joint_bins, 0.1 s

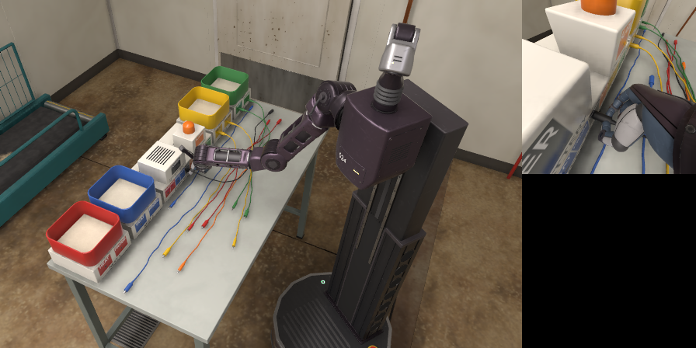R joints 19 18 38 56 -29 -67 122, 384 -555 28, 45 -23 -86, -78 -58 -24, 3, tips 14 26 91, 15 46 93, 6 38 53, -9 37 46, -19 35 42. Torso joints 840. Base. Camera 791 651 1262, -36 -61 -70, -88 48 4

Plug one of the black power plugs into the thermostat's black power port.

128 128 128 128 128 128 128 16 127 126 128 128 130 128 128 128 128 128 128 128 128 128 128 128 128 128 128
